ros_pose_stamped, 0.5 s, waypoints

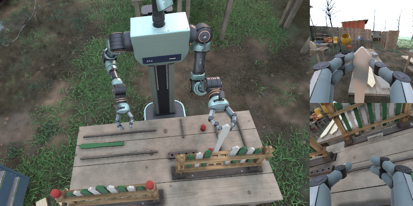R 413 -262 197, 87 8 -48, -5 -97 -25, 38, tips 0 -28 145, 12 27 146, -12 26 146. L 639 223 526, 100 0 1, 0 -100 0, 28, tips 0 23 145, 12 -22 146, -12 -22 146. Base. Camera 1030 -41 1323, -56 -2 -82, 7 99 -8
right_pose: {position: {x: 0.4134, y: -0.2620, z: 0.1974}, orientation: {x: -0.857, y: 0.084, z: -0.499, w: 0.097}}
right_gripper: {position: 0.0377}
right_thumb: {thumb_x: 0.0000, thumb_y: -0.0284, thumb_z: 0.1451}
right_index: {index_x: 0.0115, index_y: 0.0265, index_z: 0.1463}
right_middle: {middle_x: -0.0115, middle_y: 0.0264, middle_z: 0.1462}
left_pose: {position: {x: 0.6394, y: 0.2227, z: 0.5257}, orientation: {x: 0.702, y: 0.001, z: 0.712, w: 0.001}}
left_gripper: {position: 0.0281}
left_thumb: {thumb_x: 0.0000, thumb_y: 0.0231, thumb_z: 0.1449}
left_index: {index_x: 0.0115, index_y: -0.0222, index_z: 0.1457}
left_middle: {middle_x: -0.0115, middle_y: -0.0220, middle_z: 0.1458}
base: {forward: 0.0000, left: 0.0000, turn_left: 0.000}

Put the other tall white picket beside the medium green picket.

right_pose: {position: {x: 0.4134, y: -0.2621, z: 0.1974}, orientation: {x: -0.857, y: 0.084, z: -0.499, w: 0.097}}
right_thumb: {thumb_x: 0.0000, thumb_y: -0.0278, thumb_z: 0.1451}
right_index: {index_x: 0.0115, index_y: 0.0263, index_z: 0.1462}
right_middle: {middle_x: -0.0115, middle_y: 0.0260, middle_z: 0.1462}
left_pose: {position: {x: 0.6577, y: 0.2208, z: 0.4991}, orientation: {x: 0.704, y: 0.000, z: 0.710, w: -0.001}}
left_gripper: {position: 0.0133}
left_thumb: {thumb_x: 0.0000, thumb_y: 0.0024, thumb_z: 0.1373}
left_index: {index_x: 0.0115, index_y: -0.0060, index_z: 0.1402}
left_middle: {middle_x: -0.0115, middle_y: -0.0047, middle_z: 0.1399}
base: {forward: 0.0001, left: -0.0001, turn_left: 0.000}
